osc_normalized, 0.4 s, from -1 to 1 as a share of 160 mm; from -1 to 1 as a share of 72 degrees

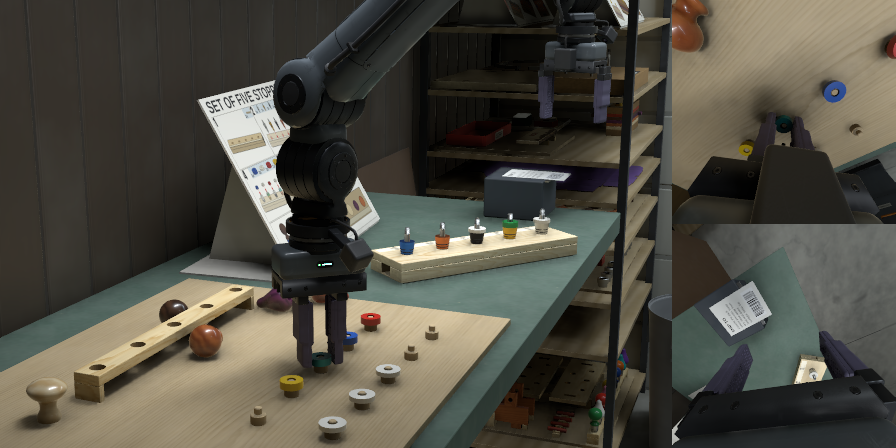R 359 -330 201, 0 0 -100, -96 26 0, 94. L 440 508 32, -1 1 -100, -74 -68 0, 25. Base. Camera -46 1482 439, 42 -88 -23, -90 -43 -1

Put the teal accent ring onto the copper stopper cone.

[0.000, 0.000, 0.000, 0.000, 0.000, 0.000, -1.00, 0.000, -0.001, 0.062, 0.000, 0.000, 0.000, 1.00, 0.000, 0.000, 0.000]
